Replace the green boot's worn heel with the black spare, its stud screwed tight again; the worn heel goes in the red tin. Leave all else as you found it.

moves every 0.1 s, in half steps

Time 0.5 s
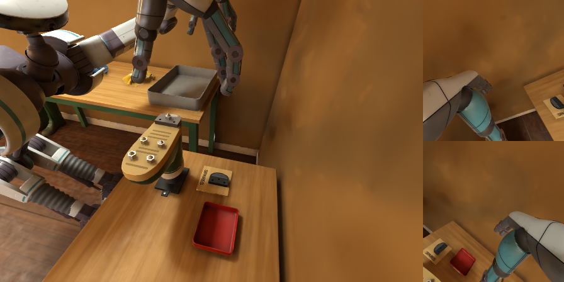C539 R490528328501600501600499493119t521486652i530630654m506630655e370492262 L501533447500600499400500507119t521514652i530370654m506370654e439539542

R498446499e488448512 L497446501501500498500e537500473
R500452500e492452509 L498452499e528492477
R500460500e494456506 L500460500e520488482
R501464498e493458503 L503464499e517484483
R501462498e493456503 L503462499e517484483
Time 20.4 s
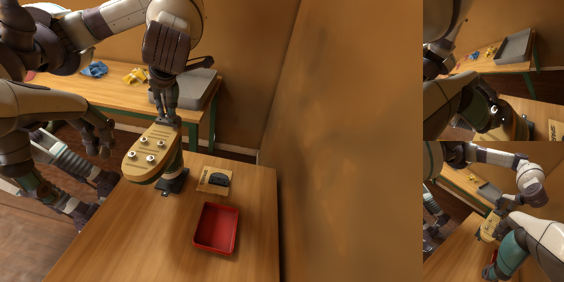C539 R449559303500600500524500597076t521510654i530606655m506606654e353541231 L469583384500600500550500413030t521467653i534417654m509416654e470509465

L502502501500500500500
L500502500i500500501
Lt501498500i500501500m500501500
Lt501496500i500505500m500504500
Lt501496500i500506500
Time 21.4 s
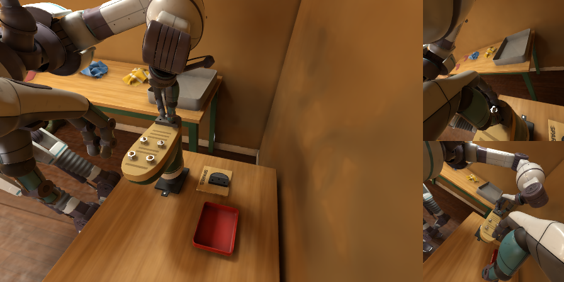C539 R450559303500600500524500597076t521510654i530606655m506606654e353541231 L469583384500600500550500413017t521462654i534425656m509424655e470509465

Li500509499m500505500
Li500509499m500506500
Lt500498499i500502499m500501499
Lt501491498i499503498m499503498
Lt501484496i498505497m499504497
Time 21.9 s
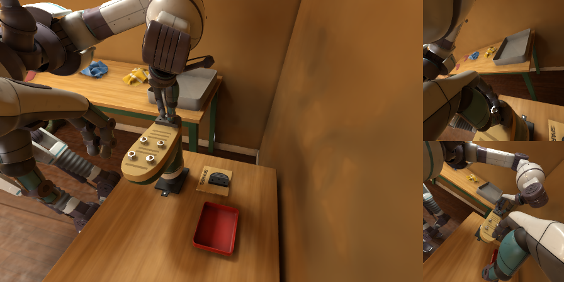C539 R450559303500600500524500597076t521510654i530606655m506606654e353541231 L469583384500600500550500413012t522462653i534430655m509429654e470509465

Lt501482495i498508497m499506497
L501502498500496500500t501484496e497492501
L498502499500480500500m500507497e497492505
L498502499498458499500
L500504500498428499500e498504534
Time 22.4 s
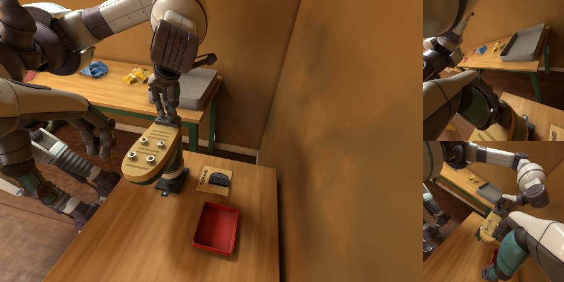C539 R449559303500600500524500597076t521510654i530606655m506606654e353541231 L469583384501600500567500425009t521459653i534432654m509428654e470508466

L502504501497404501500e495504551
L501504498497392501500e490500567
L500504500499390502500e486500578
L500504500497390501500e488526598
L503504499497390501500
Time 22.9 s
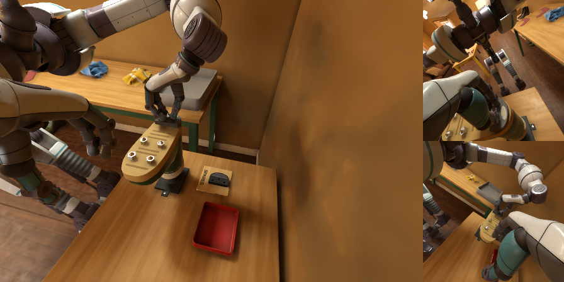C539 R449559303500600500524500597076t521510654i530606655m506606654e353542231 L469583384501600501599498512009t520460653i534433654m510428654e467509484

L502504501496390502500e477536612
L500504500495390501500
L500504500496390500500e448478599
L503504499497394501500e437440579
L501504498496402500500t504486496i499504499
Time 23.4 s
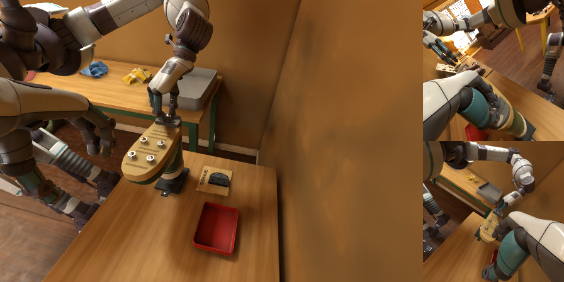C539 R449558303500600500524500597076t521510654i530606655m506606654e353542231 L469583384500600502547498588008t520459653i534433654m510428654e456505508

L501504498496410500500m499509496e433412534
L502502501496424500500
L502504501497440501500
L501504498498450499500e456428483
L501504498498454499500e459430475
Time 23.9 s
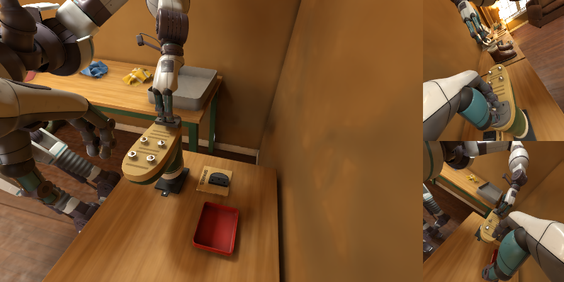C539 R449559303500600500524500597076t521510654i530606655m506606654e353542231 L469583384500600501490499599008t521459653i534433654m509428654e442484510

R502500501 L502504501498454499500e460432469
L500504500500456500500e471452478
L500504500500458500500e486478489
L502504501500460500500e493490496
L502504501498460499500e497492493
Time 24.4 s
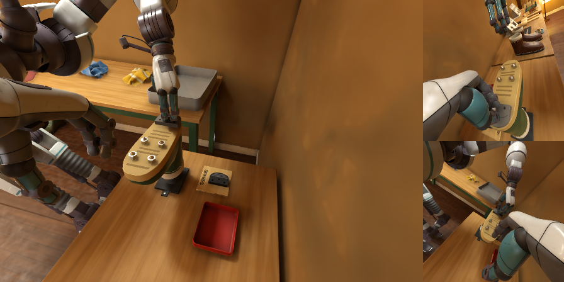C539 R450559303500600500524500597076t521510654i530606655m506606654e353542231 L469583384499600500454499589008t521459653i534433654m509428654e436475506

L502504501498460499500e503500495
L500504500500458500500e516516500
L503504499500444500500e533538503
L503502499501430498500e550554495
L503502499499420497500e561558476
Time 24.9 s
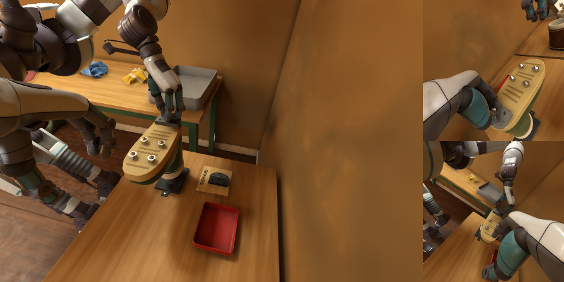C539 R449559303500600500524500597076t521510654i530606655m506606654e353542231 L469583384499600500422499562008t522459653i534432655m509428654e442481506

L501502498498412499500
L501502498500404500500i498506498e546500408
L501502498501398498500e566534402
L501502498503396499500e576562401
L500504500502396501500
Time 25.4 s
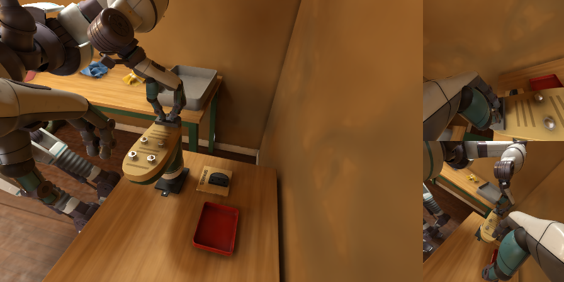C539 R450559303500600500524500597076t521510654i530606655m506606654e353541231 L469583384499600499404499471008t522459653i533432655m509429654e457491488

L498502499503394499500e522490382
L497502498503392499500e505474386
L498502496504394500500
L500502500503416502500e505498433
L500504500502440501500
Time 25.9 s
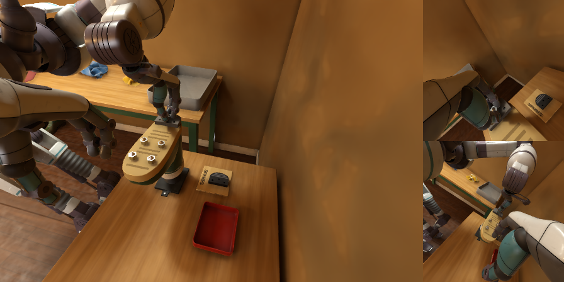C539 R450559303500600500524500597076t521510654i530606655m506606654e353541231 L469583384500600500459500409008t522459653i533432655m509428654e460489465

L498504499502454501500e487476460
L497502498502458501500e447420440
L498502496502458501500t501486496m499508497e416386422
L499502497500470500500e434418439
hold
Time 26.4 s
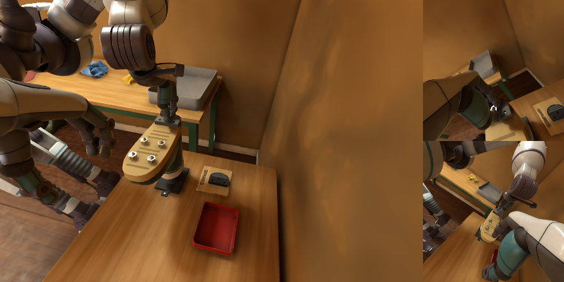C539 R449559303500600500524500597076t521510654i530606655m506606654e353541231 L469583384501600500491500400008t522458653i534431655m509428655e448471450

hold
hold
L498502499
Lt500489497i499505498m500507497
L498500499t500495499i500502499m500503499
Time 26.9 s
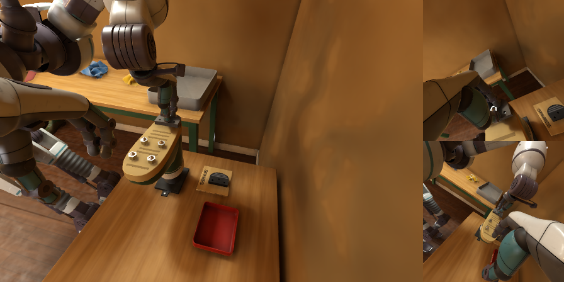C539 R450559303500600500524500597076t521510654i530606655m506606654e353541231 L469583384500600500491500400008t522459653i534432655m509428654e447471450

L500498500t500501500i499500500m499500500
Li500499500m500499500
L501498498500502500500t500501500e507506509
L498498499500504500500i500499500m500499500e512512512
L498498499500508500500t500502500i500498500m500498500e516518516
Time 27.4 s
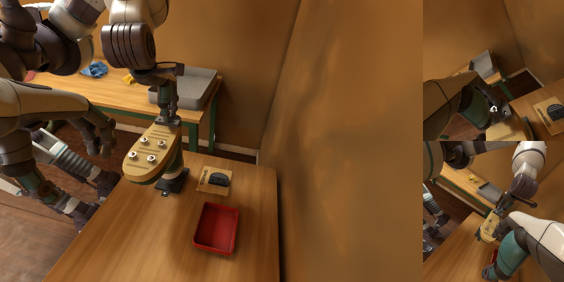C539 R450559303500600500524500597076t521510654i530606655m506606654e353541231 L469583384500600500489500401013t522461653i534430655m509426655e448472451

L500500500500522500500t500506499i500493499m500494499e525528529
L502500501500542500500t500509500i500484499m500490499e529536541
L500500500500568500500t500507500i500487499m500492499e537548559
L500500500500590500500t500503500i500493500m500496500
L500502500498602499500t500499500
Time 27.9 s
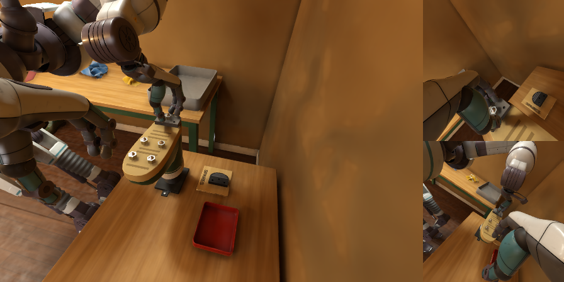C539 R450559303500600500524500597076t521510654i530606655m506606654e353542231 L469583384499600501444500417032t521469653i534415654m509416654e456481463

L497500501498606499500i500501501e515544603
L497500501498606499500
L501502503498606499500
L501500503498606499500
L499500502499604502500e481552633
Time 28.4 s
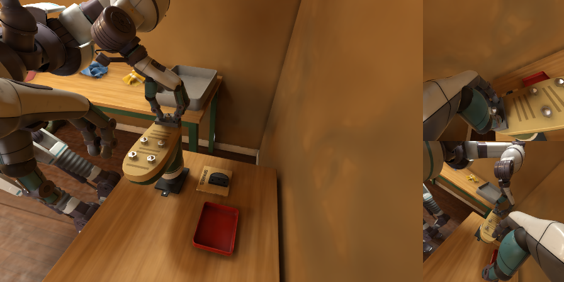C539 R450559303500600500524500597076t521510654i530606655m506606654e353542231 L469583384500600501400500508030t522467653i534416655m509417654e457492492

L499500502499600502500
L499500502497594501500e474556610
L501502503497586501500
L502500501496578502500e480546572
L503500499496572502500
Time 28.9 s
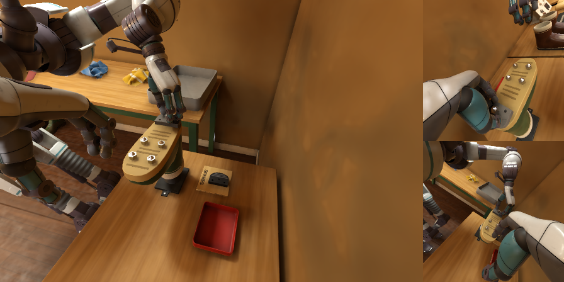C539 R450558303500600500524500597076t521510654i530606655m506606654e353542231 L469583384501600502436499577030t522467653i534416655m509417654e451505516

L503500499496570502500
L500502500498568503500
L502500501499566502500
L503500499499566502500e516550505
L501500498498568503500
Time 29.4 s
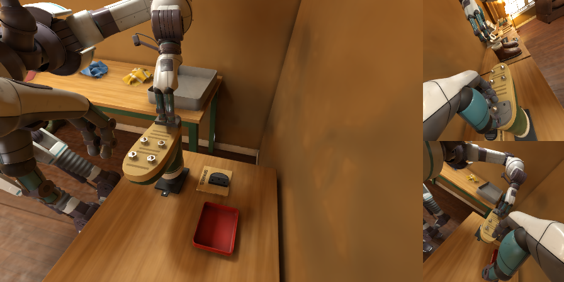C539 R450559303500600500524500597076t521510654i530606655m506606654e353541231 L469582384501600500493500600030t522467653i534416655m509417654e453517522

L501500498500570504500
L501502498501574503500e537562469
L501502498501582503500
L499500497502592504500e549552434
L501500498502600504500
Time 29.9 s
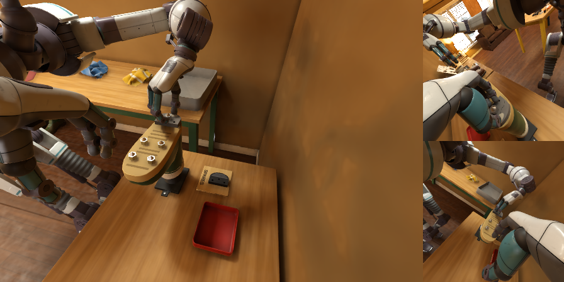C539 R450558303500600500524500597076t521510654i530606655m506606654e353541231 L469582384501600499563500578030t522467653i534416655m509417654e462533513

L500500496503604502500e551532403
L500502496503606502500e547518395
L499500497504606500500e540500391
L499500497504606500500e533488391
L499500497504606500500e526484394
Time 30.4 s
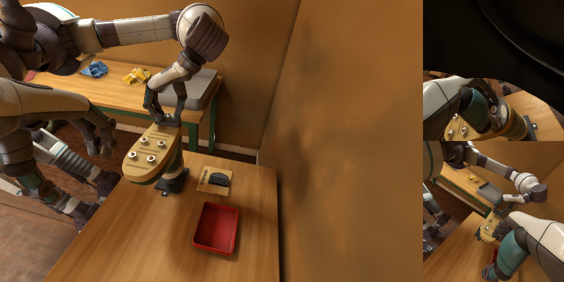C539 R450559303500600500524500597076t521510654i530606655m506606654e353541231 L469583384500600498600500493030t522467653i534416655m509417654e473537488

Re500502500 L499502497504606500500e514450403
L498502496504606498500i500501499e497392412
L498502496504606498500e480358420
L500500500504600498500e474374431
L500500500504564498500e481426458
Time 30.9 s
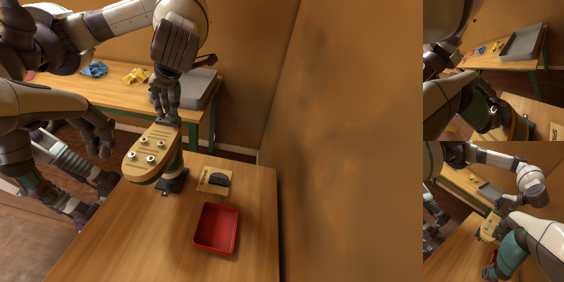C539 R449558303500600500524500597076t521510654i530606655m506606654e353541231 L469583383499600499560499420030t522467653i533417654m509417654e472513468

Lt500496500m500501500
Lt501491498i500503500m500504499
Lt501485496i499506499m500507498
Lt501488497
L500500500500500500500t501490498i499505499m500504499
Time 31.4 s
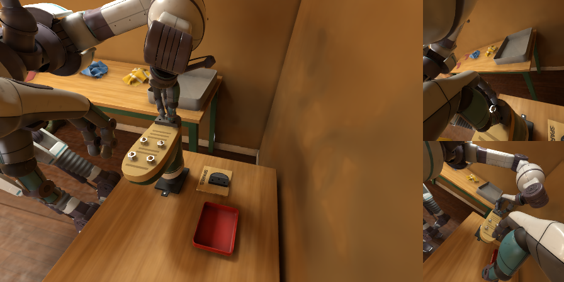C539 R450559303500600500524500597076t521510654i530606655m506606654e353542231 L469583384500600500552500414016t522459651i533422653m509423652e471510465

Li500503499m500503499
Lt500492498i500503500
Lt500492498m500503500
Lt500491498i500502500
L496500502500496500500t501490497i500502499m500503500
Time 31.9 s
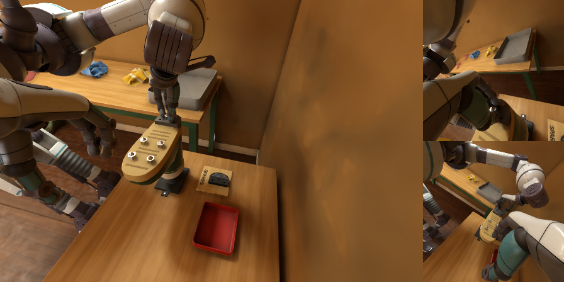C539 R450559303500600500524500597076t521510654i530606655m506606654e353542231 L469583383500600500551500414012t522458652i533425653m509425652e471510465

L498500503500482500500t501489497i500503499
L498500503500462500500m500503499e499500513
L498500503499432502500i500502500e496496530
L498500503499408502500t501489497e494498550
L498500503499394502500m500504499e490500567
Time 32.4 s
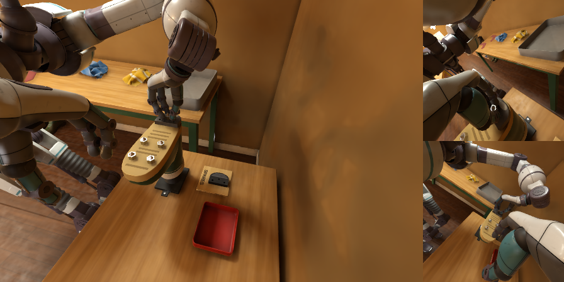C539 R450559303500600500524500597076t521510654i530606655m506606654e353541231 L469583384501600501589500454011t522457652i533427653m509425653e470510471

L498500503497392501500t501489497i499502500e484496581
L499500502497392501500e484514597
L497500501497392501500t501489497i499503499m499505498
L497502501496390502500m499506498e474530613
L498502499496390502500i500503499
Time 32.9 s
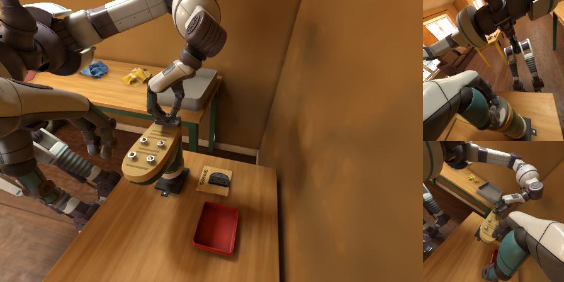C539 R450559303500600500524500597076t521510654i530606655m506606654e353542231 L469583384501600502587499549010t522456652i533427653m508425653e465512495

L498502499496392500500
L497502498496394500500e441456583
L497500498496402500500
L499500497496410500500e435416538
L499502497496420500500e433398511
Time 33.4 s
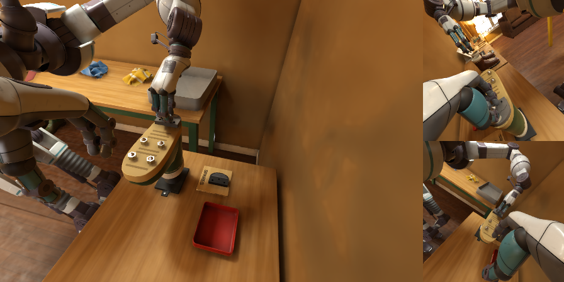C539 R449558304500600500524500597076t521510654i530606655m506606654e353542231 L469583384500600502525498597009t521456652i533427653m508425653e451499513

L499502497496432500500e440404495
L500502496497440498500e450416482
L500502496498442499500t503488497m500506498e449410465
L499502497498448499500e457424463
L499502497498456499500e474458477
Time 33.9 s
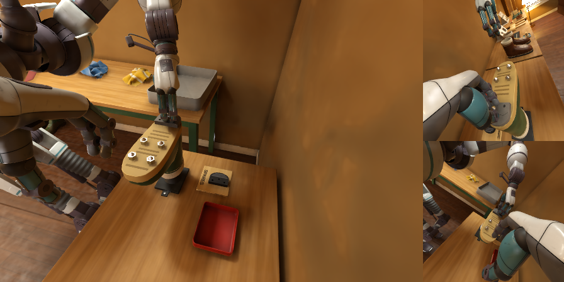C539 R449559303500600500524500597076t521510654i530606655m506606654e353541231 L469583384499600500470499595009t521456652i533427653m508426653e437476507

L502502497498460499500e492484490
L502502497500460500500e500494493
L502502497501460498500t505488497e506502494
L502502497501456498500e516518500
L502502497499444497500e534538502
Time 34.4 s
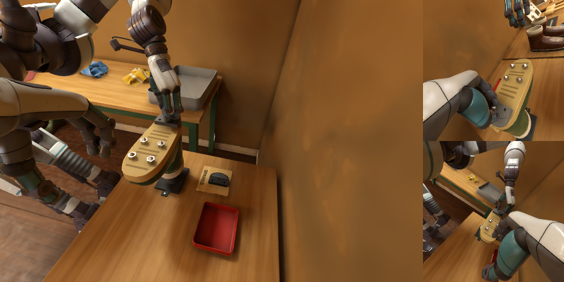C539 R449559303500600500524500597076t521510654i530606655m506606654e353542231 L469583384499600501433499575009t522456652i533427653m508426653e437476506

L504502498499430497500e552554494
L504502498499420497500e566562476
L504502498498412499500e558536442
L505502496501404498500e548504408
L505500496501400498500e553514396
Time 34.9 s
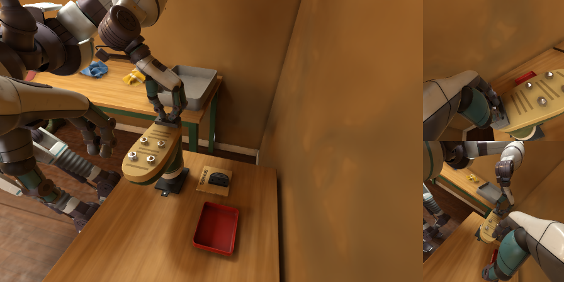C539 R450558303500600500524500597076t521510654i530606655m506606654e353541231 L469583384499600499401499516009t524457653i533427653m508428653e450485497

L504500498503398499500t500487495m500503498
L505502499503396499500t500486495i499505499m500505498
L504500498503392499500
L503500499503392499500e512490395
L503500502504396500500
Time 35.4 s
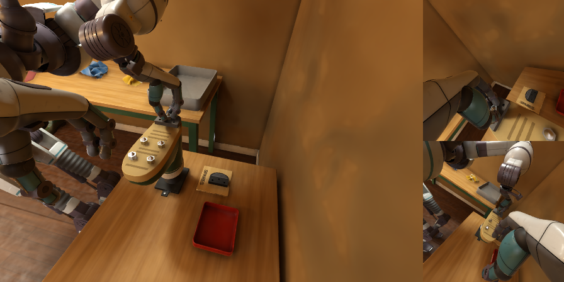C539 R449559303500600500524500597076t521510654i530606655m506606654e353541231 L469583383500600498430498428009t522457652i533428653m509428653e458485470

L503500502504420500500
L503500502503446502500
L501500503502460501500e498494473
L501502503502462501500e475462464
L501502503502462501500e440416441
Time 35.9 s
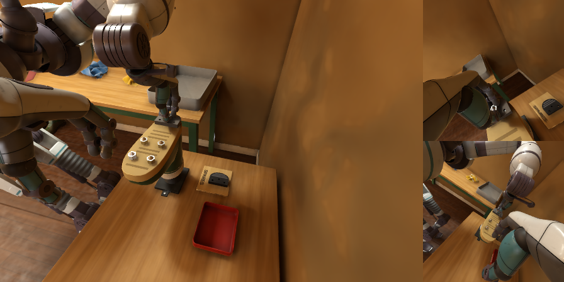C539 R450559303500600500524500597076t521510654i530606655m506606654e353541231 L469583383500600500479500402008t522457652i533428653m508428653e457483458

L501500503500468500500e430412437
L501498503500482500500
hold
hold
hold
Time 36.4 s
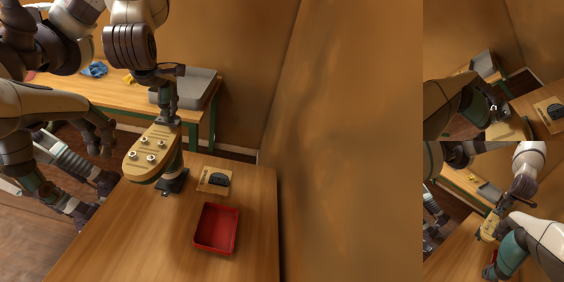C539 R450559303500600500524500597076t521510654i530606655m506606654e353541231 L469583384500600500491500400008t522457652i533428654m508428653e448472451

L500498500t502491498i499502500m500502499
L502496501t500498500i500499500m500501500
L501496503t500501500m500499500
L501498503500502500500i500499500
L500498500500504500500t500500499i500499500m500499500
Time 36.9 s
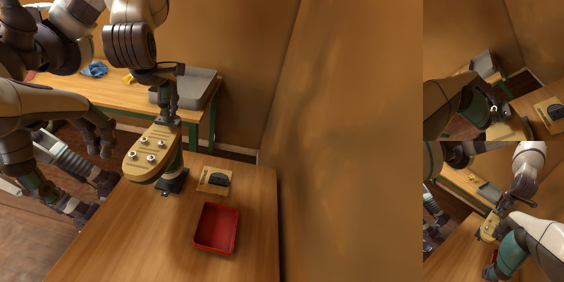C539 R450559303500600500524500597076t521510654i530606655m506606654e353541231 L469583384500600500490500400012t522459653i533427654m508427653e448471451

L500498500500510500500i500498500m500498500e510512511
L500500500500528500500t500502499i500496500m500495500e528532531
L502502501500548500500t500507500i500492500m500491500e538546549
L502502501500574500500t500510501i500493501m500491501e538552565
L499500502500594500500t500506501m501495501e530548579
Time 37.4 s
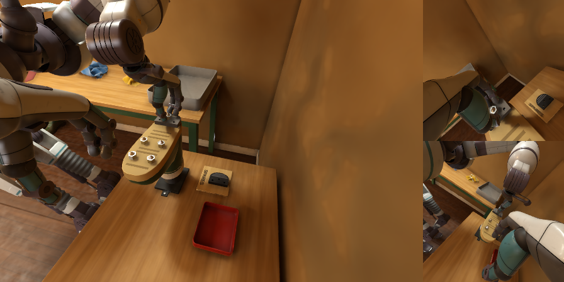C539 R450559303500600500524500597076t521510654i530606655m506606654e353542231 L469583384499600500448500414028t522466653i533418654m508417654e455480460

L497500501498604499500
L497498501498606499500i500499500
L497500501498606499500e491518609
L499500502498606499500
L501500503498608499500e482542631
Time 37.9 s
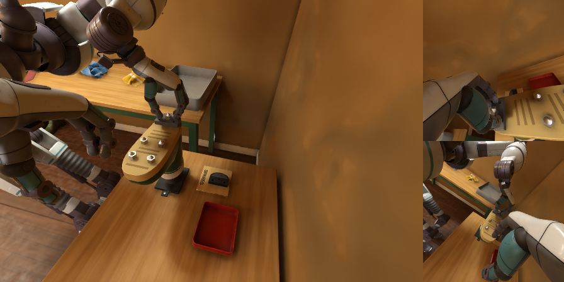C539 R449559303500600500524500597076t521510654i530606655m506606654e353542231 L469583384500600501400500494030t522468653i533417655m509417654e455487486

L501502503498606499500
L501500503497600501500e477558624
L499500502497592501500
L500500500497584501500
L500502500498576503500e484548565
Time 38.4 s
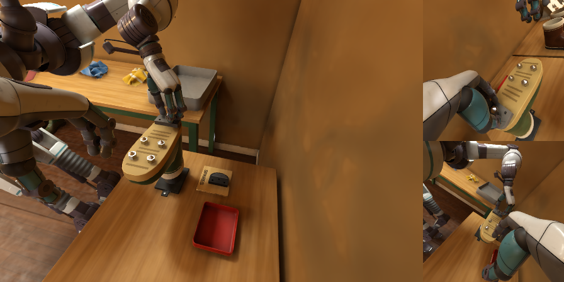C539 R450559303500600500524500597076t521510654i530606655m506606654e353542231 L469583384501600502430500571030t522467653i533417655m509417654e451501514

L503500499498572503500
L503500499496568502500
L500500500496566502500
L502500501498564503500e520576517
L503500499501566503500
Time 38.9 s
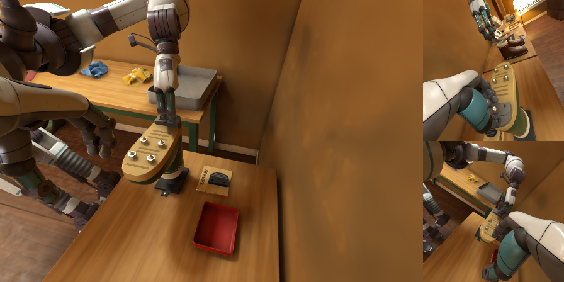C539 R449558303500600500524500597076t521510654i530606655m506606654e353542231 L469582384501600500483500599030t522467653i533417655m509417654e452514522

L503502499501570503500
L501502498501572503500
L499502497501576503500
L498500499501586503500e545558445
L499500497502596504500
